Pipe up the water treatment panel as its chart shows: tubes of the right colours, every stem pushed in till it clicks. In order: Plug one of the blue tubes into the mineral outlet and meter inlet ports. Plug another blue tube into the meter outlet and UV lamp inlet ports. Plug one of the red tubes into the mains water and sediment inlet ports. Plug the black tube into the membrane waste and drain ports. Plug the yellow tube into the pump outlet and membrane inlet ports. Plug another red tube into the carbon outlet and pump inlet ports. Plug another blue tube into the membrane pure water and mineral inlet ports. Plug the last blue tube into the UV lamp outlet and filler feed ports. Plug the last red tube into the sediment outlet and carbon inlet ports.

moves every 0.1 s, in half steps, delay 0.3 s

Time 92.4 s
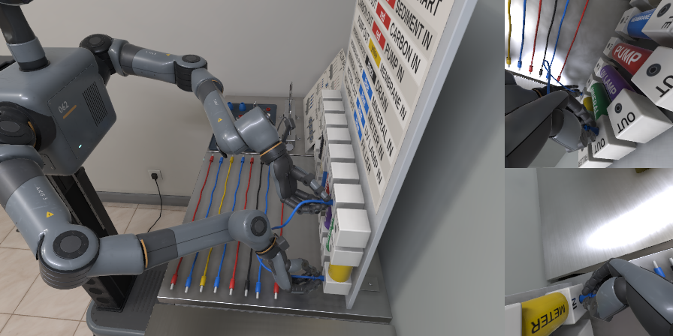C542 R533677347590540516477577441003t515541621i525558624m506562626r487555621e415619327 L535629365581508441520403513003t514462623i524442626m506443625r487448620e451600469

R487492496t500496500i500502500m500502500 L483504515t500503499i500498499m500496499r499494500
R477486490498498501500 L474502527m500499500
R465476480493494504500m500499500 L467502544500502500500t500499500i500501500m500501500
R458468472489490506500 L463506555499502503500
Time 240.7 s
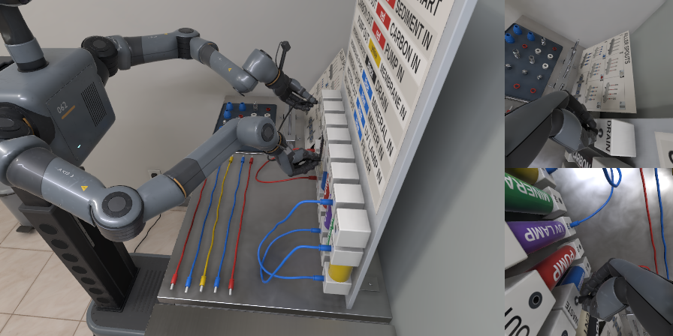C542 R539643418589520541480598495004t514538623i524557625m506559625r487551621e432617349 L544627472586541470505434425003t515462623i524443626m506442625r487451620e440599527

hold
hold
L511504499
L516504496
L522504495
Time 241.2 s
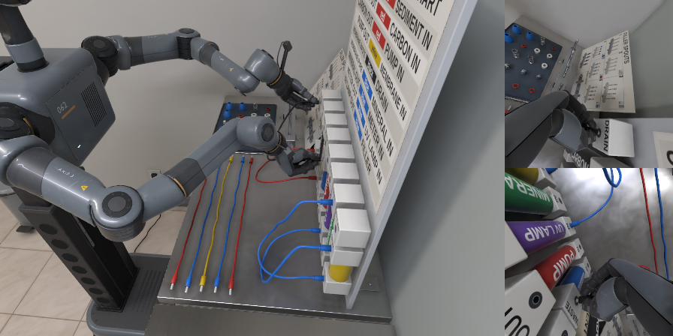C542 R539643418589520541480598495004t514538623i524557625m506559625r487551621e432617349 L545627472586541470505434425003t514462623i524444625m506442625r487453620e441599526

L527504495
L529504494
L528506492
hold
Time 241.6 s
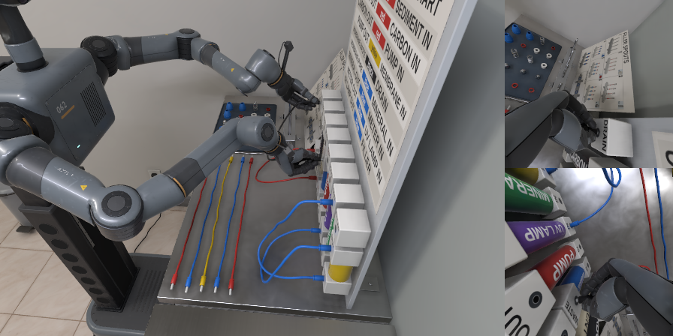C542 R539643418589520541480598495004t514538623i524557625m506559625r487551621e432617350 L546627472586541470506434425002t513462623i524444625m506441625r487453619e441599525

hold
R510504502
hold
hold
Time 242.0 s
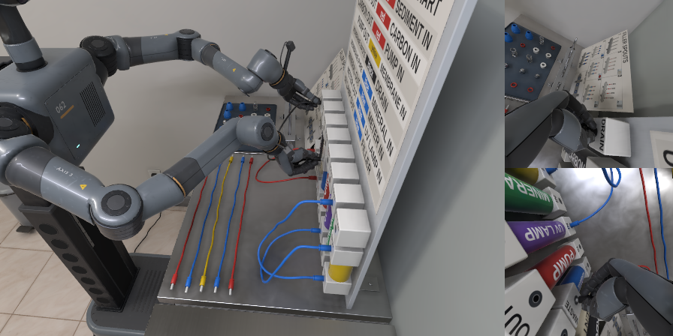C542 R539643418589520541480598495004t514538623i524557625m506559625r487551621e432617350 L547627472586541471506434425002t513461623i524445625m506440626r487453619e442599524

R513504502
R516504501 L518504495
R525504500 L514502497
R531504499 L508502498
R533504499 L506502499
R532504501 L506502499
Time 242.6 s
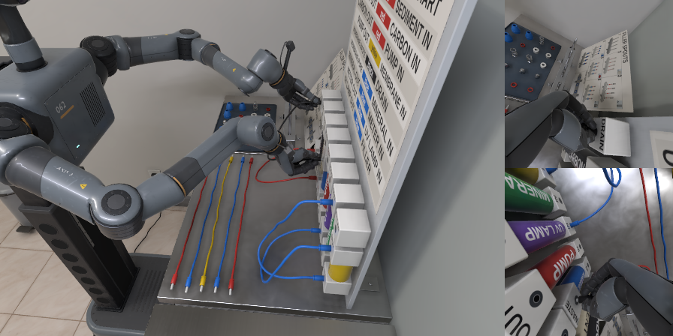C542 R540643418589521541480598495003t514538623i524557625m506559625r487551621e432617350 L547627472586541470506434425002t513461622i524445625m506440626r487453619e442599524

L506500499
R526504502500500500500 L506502499
L507502501
R524504503
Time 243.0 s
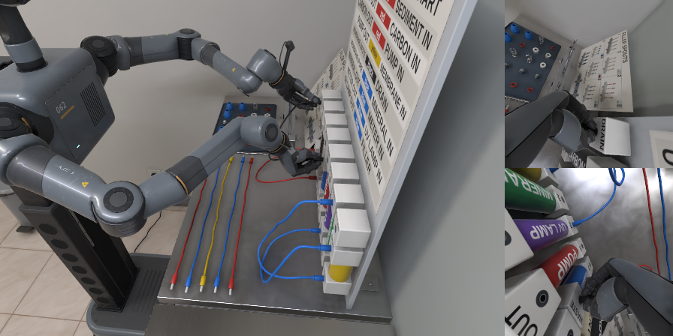C542 R541643417589521541480598495003t512538623i524556625m506559625r487551621e433616351 L547627472586541470505434425002t513461622i524445625m506440626r487453619e442599525

L507502501500500500500
hold
hold
R520504503 L505502502
R517504502 L503502501
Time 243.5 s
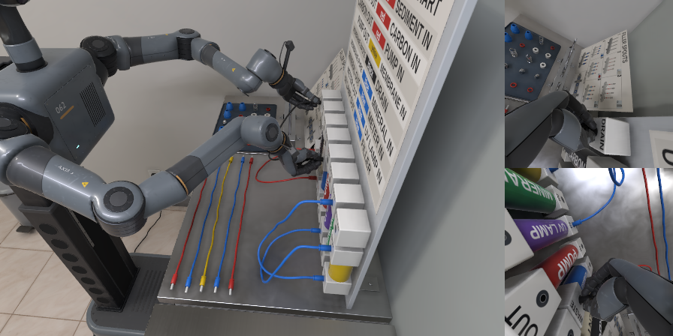C542 R541643417589521541479598495003t512538623i524556625m506559625r487551621e433616351 L547627472586541470505434425002t513461622i524445625m506440626r487453619e442599525

R508504503 L498500501
R501502502 L496500500
R496502502 L494500501
R494502501 L494498501
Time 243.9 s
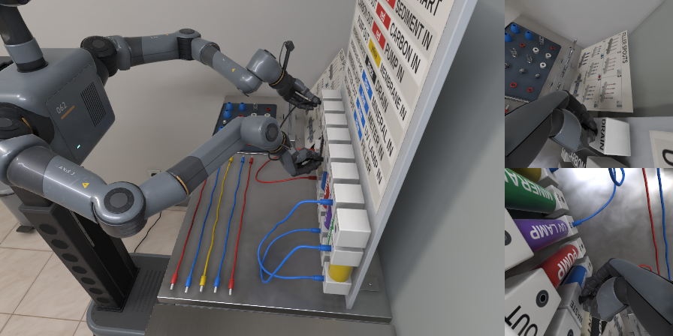C542 R541643417589521541479598495003t512538623i524556625m506559625r487551621e433616351 L547627472586541470505434425002t513461622i524445625m506440626r487453619e442599525

L494498501
hold
hold
Rt507527488i499484493m500489495r500501501 Lt507474488i499516493m500512495r500499500
